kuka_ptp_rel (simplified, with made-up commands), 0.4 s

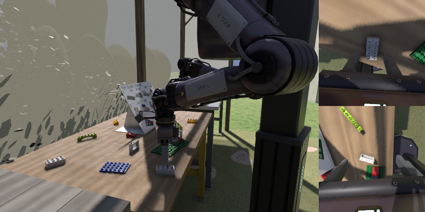R joints -6 10 -14 119 23 -112 62, 391 -197 912, 0 0 -100, -93 -36 0, 110. L joints -50 13 -11 128 1 -78 55, 194 189 798, 0 0 -100, 64 -77 0, 54. Torso joints 810. Base. Camera -225 666 1106, 67 -72 -19, -73 -68 -1

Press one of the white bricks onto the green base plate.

L: PTP_REL {A1 2.05, A2 -0.61, A3 -0.35, A4 -5.78, A5 0.05, A6 3.66, A7 -0.26}
L: GRIP(47.4)
